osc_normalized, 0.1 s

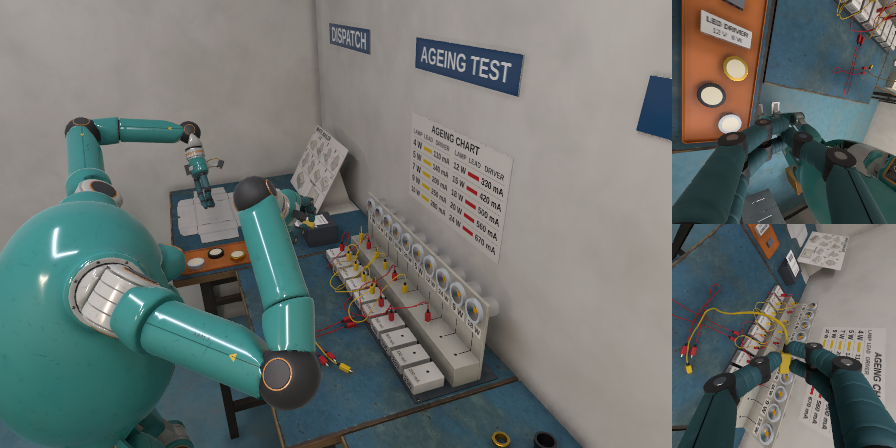R 425 -164 373, 62 51 -59, 53 29 80, 6, tips 0 -11 144, 12 12 146, -12 12 146. L 360 395 230, -2 -51 -86, -3 -86 51, 0, tips 0 5 144, 12 -3 146, -12 -3 146. Base. Camera 36 -984 824, 44 78 -45, 86 -51 -3

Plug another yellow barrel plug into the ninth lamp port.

[-0.007, 0.003, 0.146, 0.030, -0.103, 0.034, 1.00, 0.000, 0.000, 0.000, 0.000, 0.000, 0.000, 0.000, 0.000, 0.000, 0.000, 0.000, 0.000, 0.000, 0.000, 0.000, 0.99, 0.000, 0.000, 0.000, 0.000, 0.000, 0.000, 0.000, 0.000, 0.000, 0.000, 0.000, 0.000]
